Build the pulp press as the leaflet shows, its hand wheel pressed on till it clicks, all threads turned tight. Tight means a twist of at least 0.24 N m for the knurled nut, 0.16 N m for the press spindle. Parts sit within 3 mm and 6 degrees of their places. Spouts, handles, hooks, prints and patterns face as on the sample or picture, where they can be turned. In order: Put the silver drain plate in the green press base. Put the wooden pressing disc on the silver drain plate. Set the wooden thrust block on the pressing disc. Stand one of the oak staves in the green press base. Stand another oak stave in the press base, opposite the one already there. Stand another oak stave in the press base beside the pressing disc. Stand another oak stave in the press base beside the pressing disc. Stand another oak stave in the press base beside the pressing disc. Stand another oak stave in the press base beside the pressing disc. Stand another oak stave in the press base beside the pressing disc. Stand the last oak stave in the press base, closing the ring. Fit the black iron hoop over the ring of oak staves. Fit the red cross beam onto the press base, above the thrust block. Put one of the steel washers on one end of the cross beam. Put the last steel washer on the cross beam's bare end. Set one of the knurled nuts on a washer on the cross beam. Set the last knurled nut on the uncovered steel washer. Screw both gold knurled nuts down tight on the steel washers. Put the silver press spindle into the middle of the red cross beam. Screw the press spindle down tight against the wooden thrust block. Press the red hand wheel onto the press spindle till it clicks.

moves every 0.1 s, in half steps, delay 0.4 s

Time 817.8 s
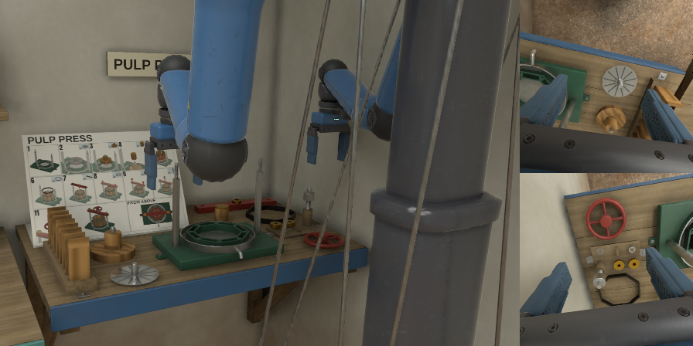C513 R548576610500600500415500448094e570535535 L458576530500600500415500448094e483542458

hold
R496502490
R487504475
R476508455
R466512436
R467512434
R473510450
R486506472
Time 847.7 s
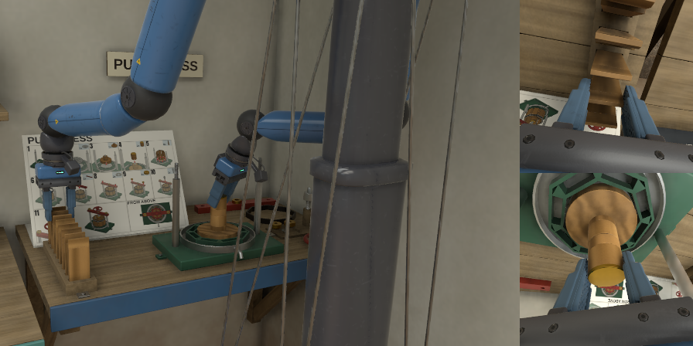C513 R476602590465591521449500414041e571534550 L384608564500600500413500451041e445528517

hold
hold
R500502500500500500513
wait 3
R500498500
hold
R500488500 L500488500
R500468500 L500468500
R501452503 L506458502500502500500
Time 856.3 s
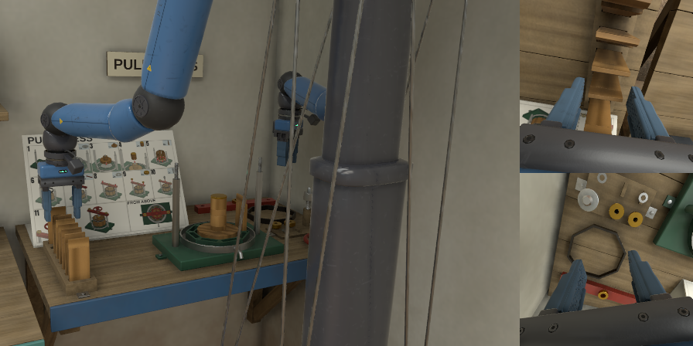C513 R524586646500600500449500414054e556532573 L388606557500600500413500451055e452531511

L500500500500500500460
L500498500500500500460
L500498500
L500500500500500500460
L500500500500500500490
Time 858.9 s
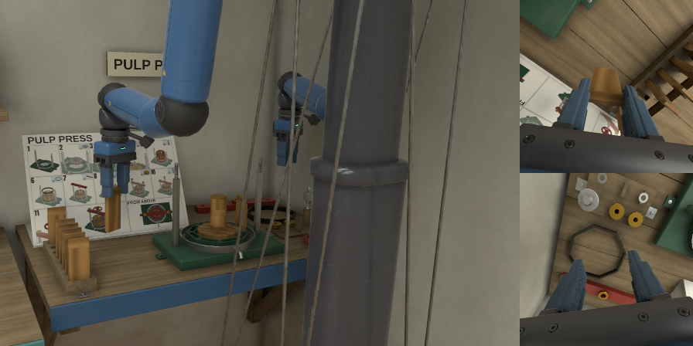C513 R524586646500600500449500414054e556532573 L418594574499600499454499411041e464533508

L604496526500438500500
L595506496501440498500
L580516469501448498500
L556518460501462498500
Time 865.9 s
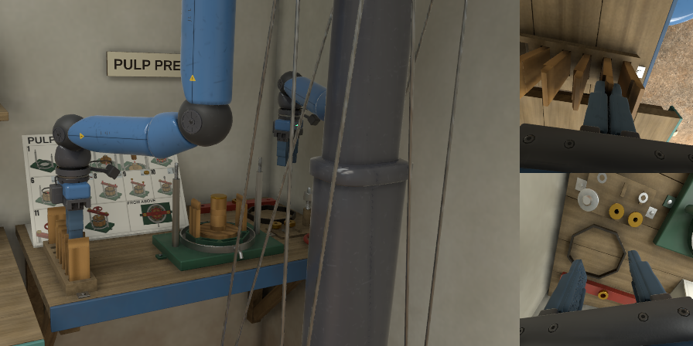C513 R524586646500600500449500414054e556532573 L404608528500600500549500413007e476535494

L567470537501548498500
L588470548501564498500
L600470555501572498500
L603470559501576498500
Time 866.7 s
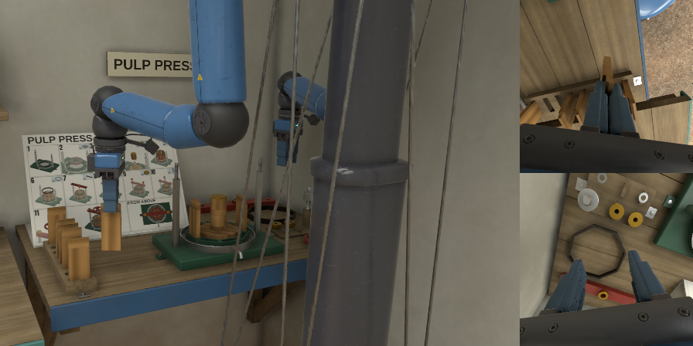C513 R524586646500600500449500414054e556532573 L424593539500600499501499400007e484533486

L604472563501578498500
L604470563500578496500
L603470565500578496500
L602472567501578498500
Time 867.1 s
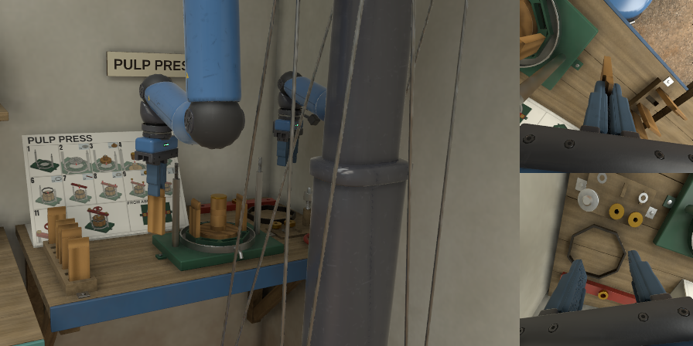C513 R524586646500600500449500414054e556532573 L447586552499600499446499416007e480533480

L599472570501576498500
L588472569501570498500
L577474565501562498500
L557482550501548498500
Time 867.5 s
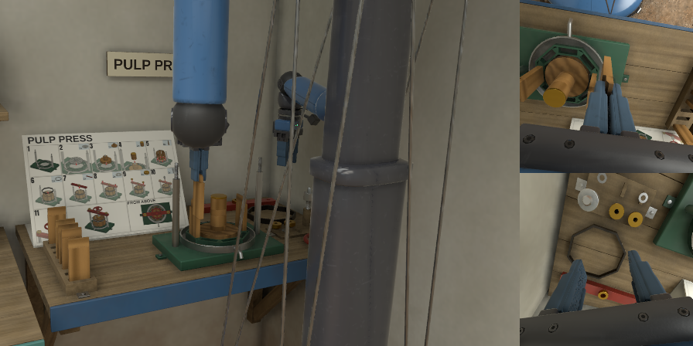C513 R524586646500600500449500414054e556532573 L469580566500600499408499460007e473534487

L535488534500532500500
L516492518
L505496504501504498500
L500500500
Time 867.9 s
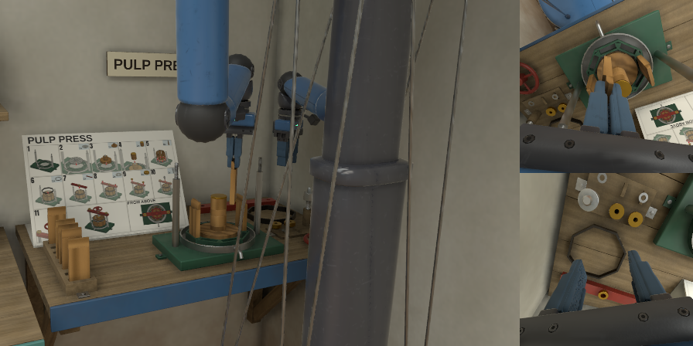C513 R524586646500600500449500414054e556532573 L489574580500600500401500512007e474534504

hold
L500502500
L500520500
L500542500
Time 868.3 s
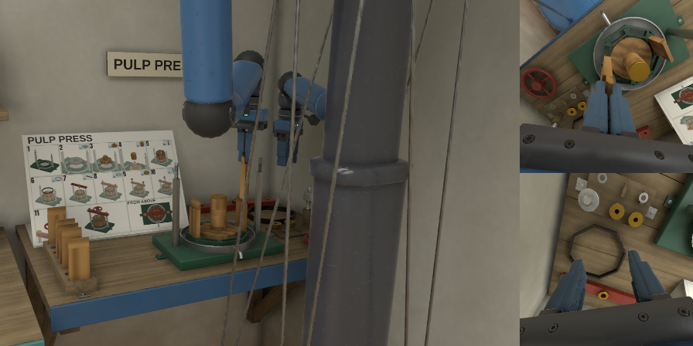C513 R524586646500600500449500414054e556532573 L494572585500600500404500527007e476533509

L500558500502500501500
L498568499
L499572497
L501570498
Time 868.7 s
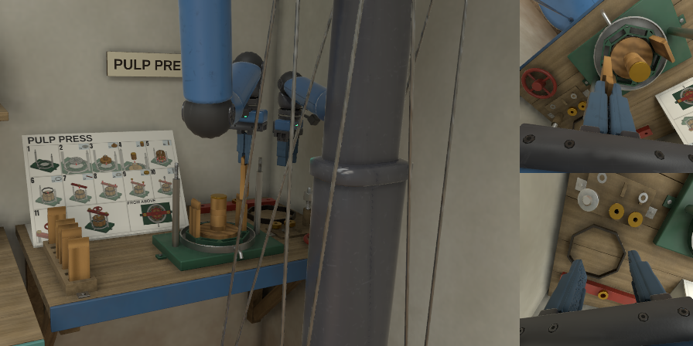C513 R524586646500600500449500414054e556532573 L493574585500600500404500527007e476534509

L500554500
L500538500
L500528500
L500522500
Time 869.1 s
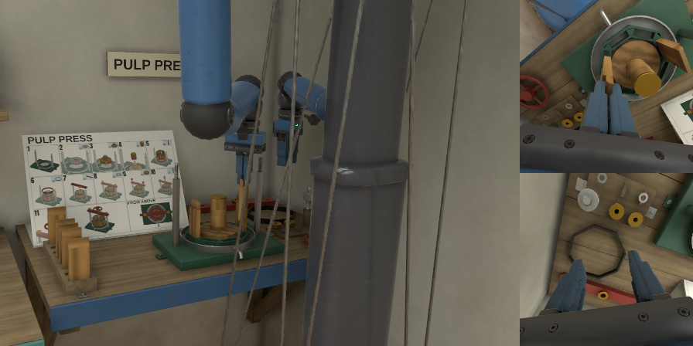C513 R524586646500600500449500414054e556532573 L493589585500600500404500527007e475534507

L500520500
L500518500
L500510500
hold
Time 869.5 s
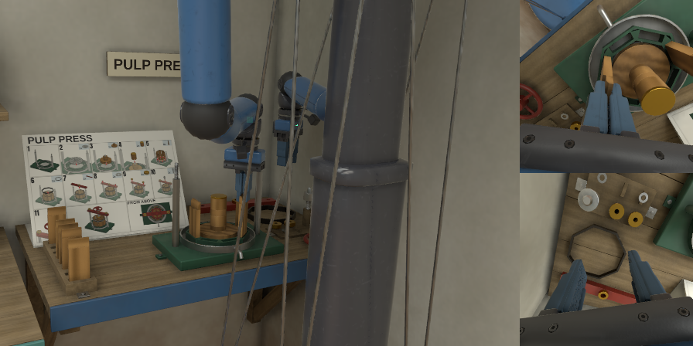C513 R524586646500600500449500414054e556532573 L493599585500600500404500527007e475534507

hold
L501500498500500500511
hold
hold
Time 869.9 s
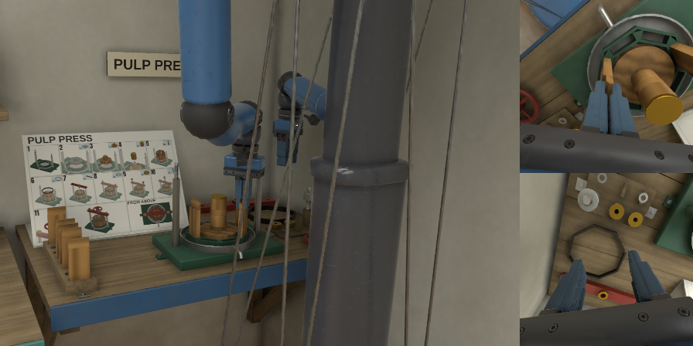C513 R524586646500600500449500414054e556532573 L493603585500600501404500527007e476534507

hold
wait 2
L500488500
L500468500
L492456494
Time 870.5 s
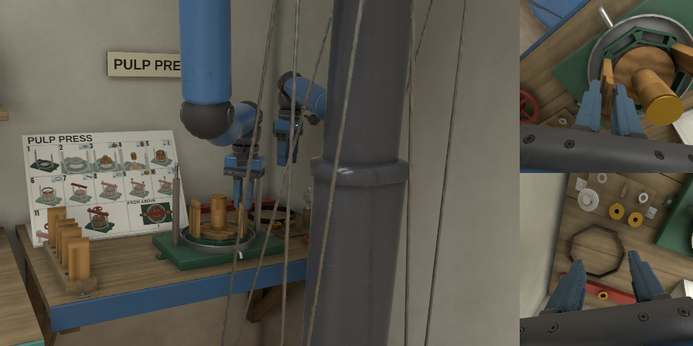C513 R524586646500600500449500414054e556532573 L493603585500600501404500527018e476534507

L476456485500504500500
L450464468500510500500
L420476447500516500500
L402484435500520500500
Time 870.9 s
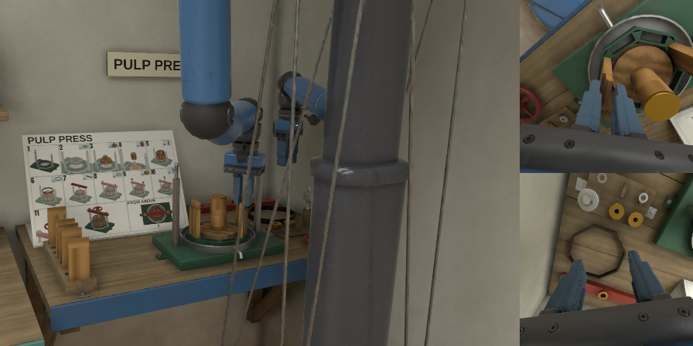C513 R524586646500600500449500414054e556532573 L493599585500600501404500527018e475534507

L394488432499522502500
L389494434499524502500
L387498439501526503500
L384504445501526503500
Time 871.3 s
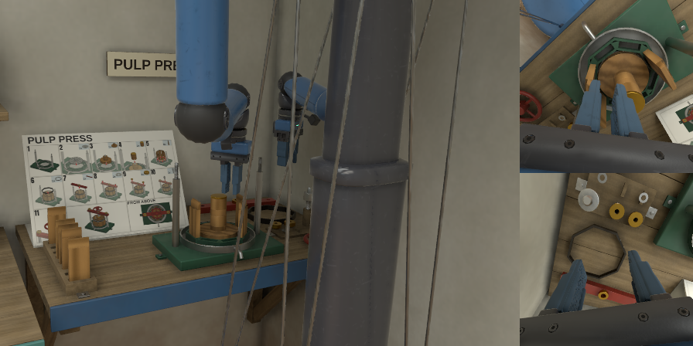C513 R524586646500600500449500414054e556532573 L483592578500600501406500533018e473535498

L381510452499528502500
L378516460499530502500
L377518463499530502500
L376520465498530504500
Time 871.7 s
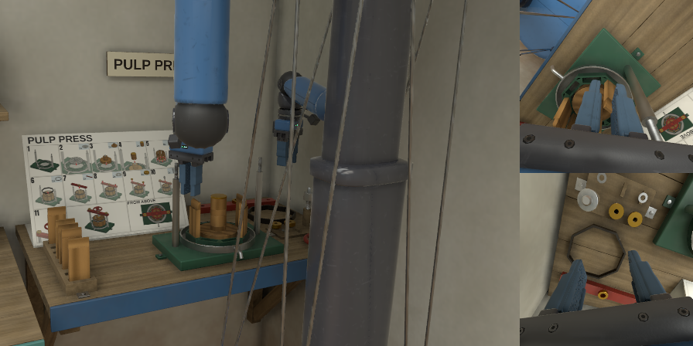C513 R524586646500600500449500414054e556532573 L459590564501600501413500550018e475534485

L374520464498530504500
L376522465499530502500
L380524465499530502500
L398522468499526502500
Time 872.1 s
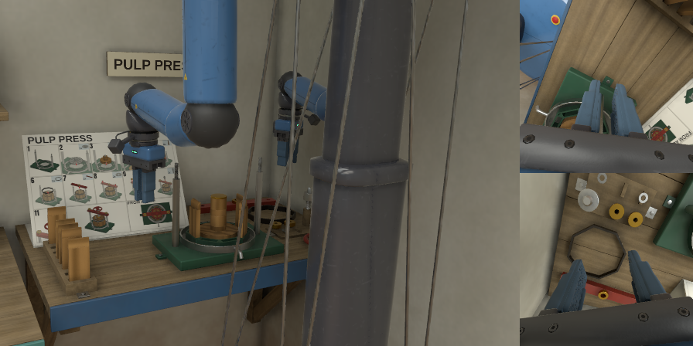C513 R524586646500600500449500414054e556532573 L433593554501600502426500567018e478534488

L425520477499518502500
L456514486498510504500
L483504495
L496500498
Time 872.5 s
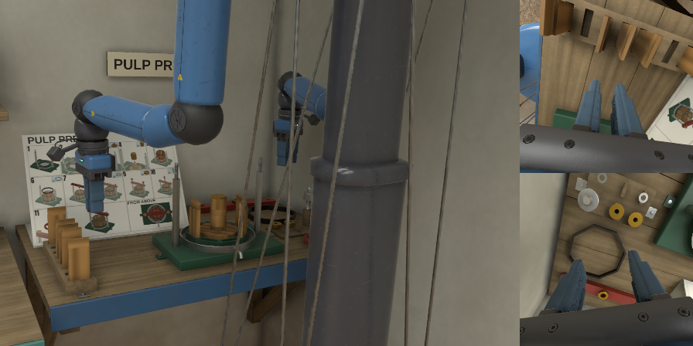C513 R524586646500600500449500414054e556532573 L407598547501600501443500582018e470535498

L500498500500500500500
hold
hold
L500516500
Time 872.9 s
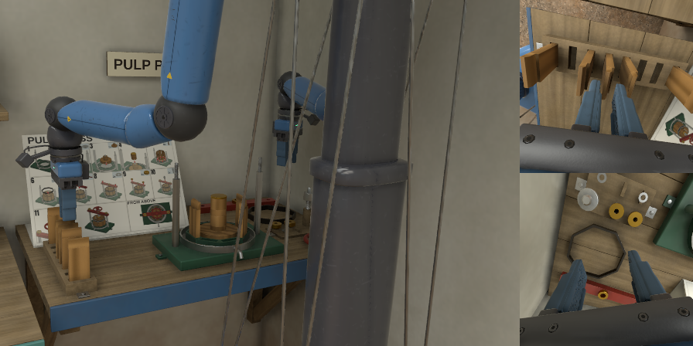C513 R524586646500600500449500414054e556532573 L396601543500600501450499587018e464534501

L500530500
L502534501
L502530501
L500518500
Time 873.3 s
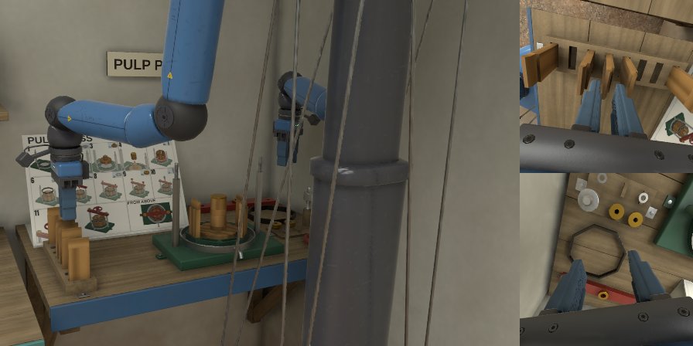C513 R524586646500600500449500414054e556532573 L396600543500600501450500587018e464534501

hold
hold
L501500498500500500482
hold
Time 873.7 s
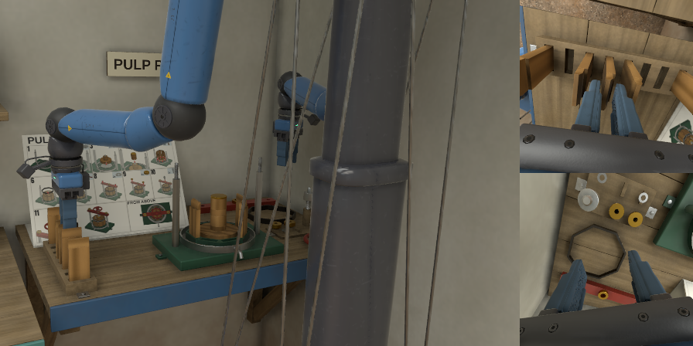C513 R524586646500600500449500414054e556532573 L396607543500600500450500587018e463534502

hold
hold
hold
hold
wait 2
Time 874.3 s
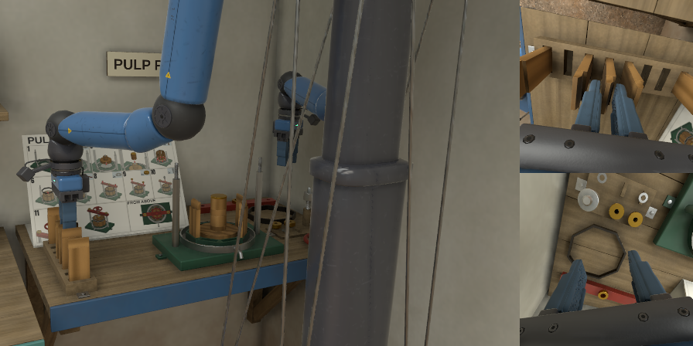C513 R524586646500600500449500414054e556532573 L396608543500600501450500587014e463534502

L500480500
L502462501
L508456506500502500500
L521458513498504499500
L546462530498510499500
